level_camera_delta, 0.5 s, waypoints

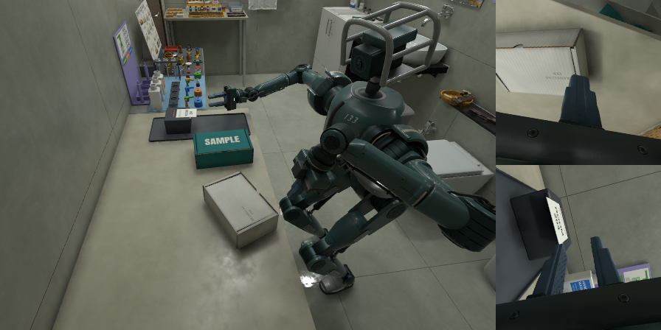R -159 610 1183, -91 -2 -42, 1 -100 2, 30. L 134 544 522, -36 93 5, 19 13 -97, 0. Base. Camera 1525, 1 65 76, 100 -2 0

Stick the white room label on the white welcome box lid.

R483533492500499500500 L499500499500500500501 B500500500
